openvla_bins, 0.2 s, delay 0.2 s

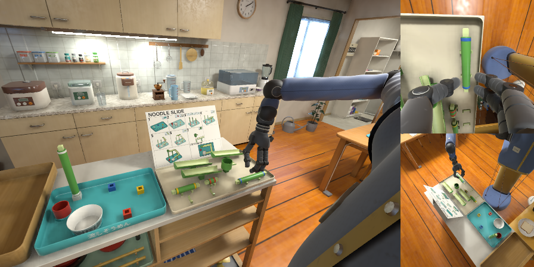R 242 156 859, -19 95 26, 38 32 -87, 29, tips 0 -27 176, 15 25 178, -15 26 178. Base. Camera 595, 5 -90 -44

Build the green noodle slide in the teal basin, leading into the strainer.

129 131 130 128 128 128 49 128 128 128 128 128 128 128 128 128 128 128 128
